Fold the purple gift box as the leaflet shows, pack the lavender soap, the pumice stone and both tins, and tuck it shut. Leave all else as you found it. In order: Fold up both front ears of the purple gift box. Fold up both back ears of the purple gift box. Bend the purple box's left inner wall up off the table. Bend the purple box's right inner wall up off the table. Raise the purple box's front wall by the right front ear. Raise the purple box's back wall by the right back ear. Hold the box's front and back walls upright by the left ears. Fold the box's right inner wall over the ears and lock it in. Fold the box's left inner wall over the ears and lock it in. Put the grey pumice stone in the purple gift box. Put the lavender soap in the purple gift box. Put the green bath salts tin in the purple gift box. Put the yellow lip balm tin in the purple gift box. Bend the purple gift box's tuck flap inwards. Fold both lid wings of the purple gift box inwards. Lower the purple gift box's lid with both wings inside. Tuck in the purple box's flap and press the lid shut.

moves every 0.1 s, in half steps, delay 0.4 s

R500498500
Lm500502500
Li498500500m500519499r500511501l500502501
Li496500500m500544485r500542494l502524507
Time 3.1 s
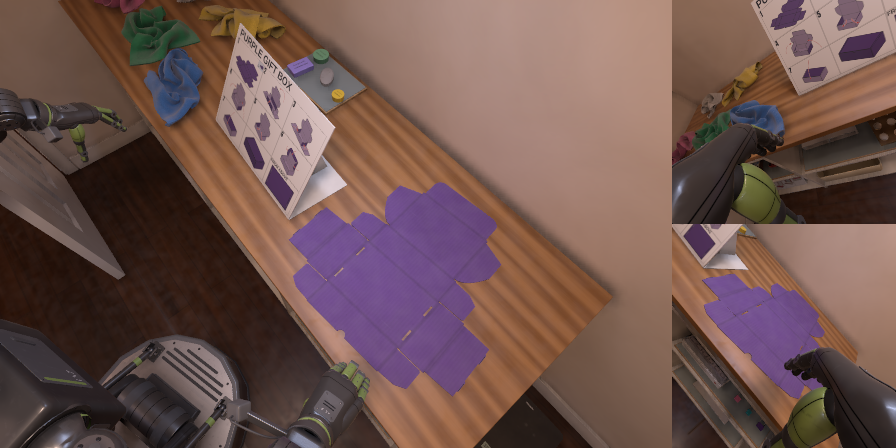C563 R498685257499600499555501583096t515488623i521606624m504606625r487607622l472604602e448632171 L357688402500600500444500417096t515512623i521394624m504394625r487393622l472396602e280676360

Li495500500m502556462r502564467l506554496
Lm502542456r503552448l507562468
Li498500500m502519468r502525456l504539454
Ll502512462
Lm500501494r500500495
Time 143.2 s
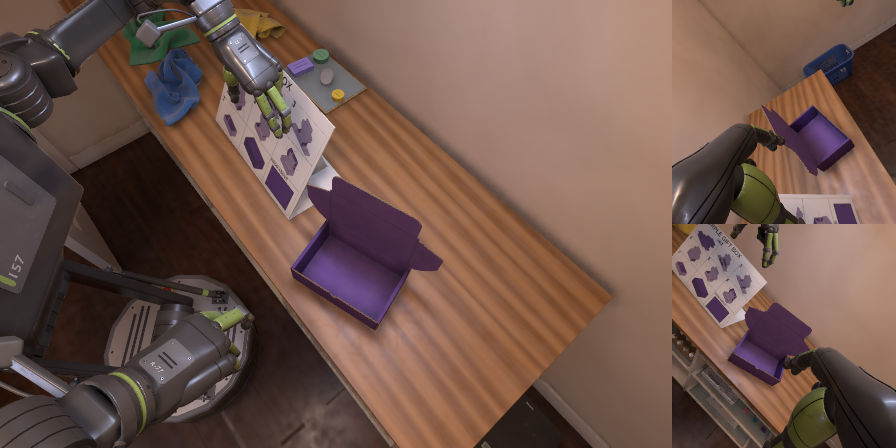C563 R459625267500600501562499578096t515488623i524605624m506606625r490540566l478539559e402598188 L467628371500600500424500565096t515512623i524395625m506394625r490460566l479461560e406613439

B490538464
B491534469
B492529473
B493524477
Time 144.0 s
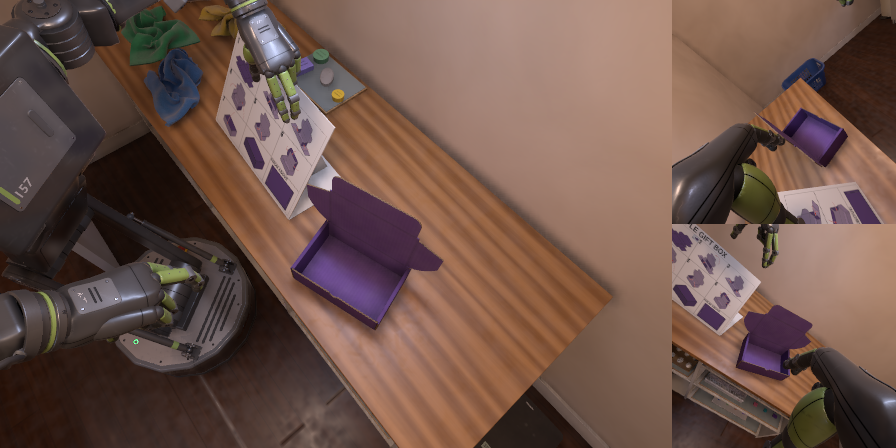C563 R440625283501600501579499561096t515488623i524605624m506606625r490540566l478539559e366598219 L472628382500600500442500582096t515512623i524395625m506394625r490460566l479461560e429613462

hold
hold
hold
hold
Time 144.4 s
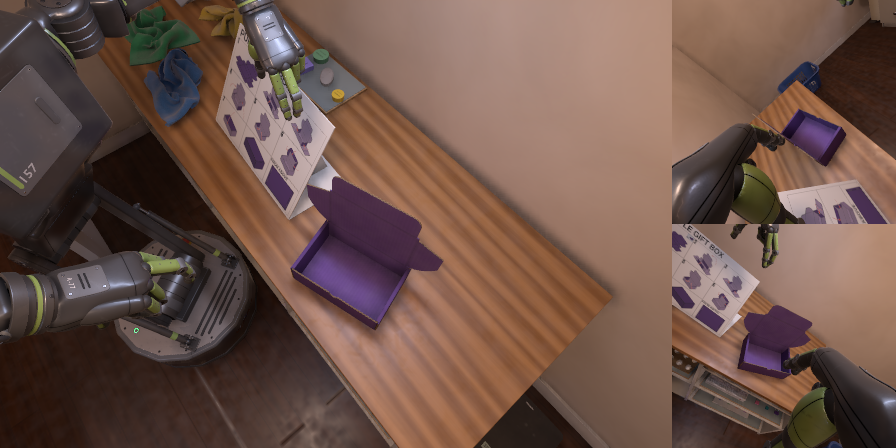C563 R437625286501600501582499557096t515488623i524605624m506606625r490540566l478539559e359598226 L474628383500600500446500584096t515512623i524395625m506394625r490460566l479461560e435613466

hold
hold
hold
hold
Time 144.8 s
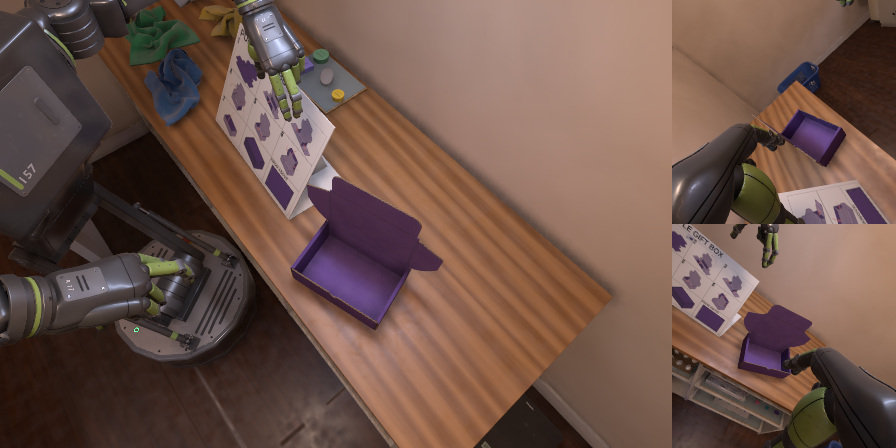C563 R437625285501600501582499557096t515488623i524605624m506606625r490540566l478539559e359597226 L474628382500600500446500584096t515512623i524395625m506394625r490460566l479461560e434613466

hold
hold
hold
hold
hold
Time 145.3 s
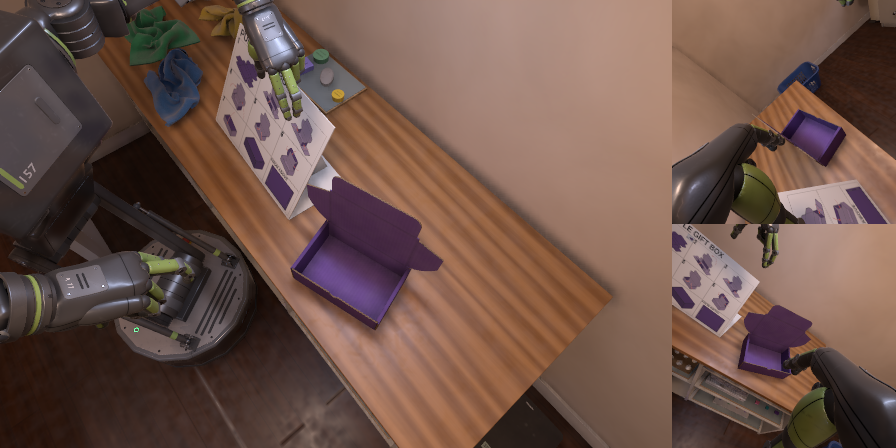C563 R437625286501600501582499557096t515488623i524605624m506606625r490540566l478539559e359597226 L474628383500600500446500584096t515512623i524395625m506394625r490460566l479461560e434613466

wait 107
L528522516500494498500t500485502i500510501m500510500
L560544536501488498500t500483502i500512501m500512500
L563546559501486498500t500485501i500512500m500512500
L552532576501486496500t500498500i500506500
L541520589503488495500t500497500i500502500m500504500r500500499l500499499
L532514595503490495500i500504500m500504500r499500500
L528514596501490498500t500501500i500499500m500501500
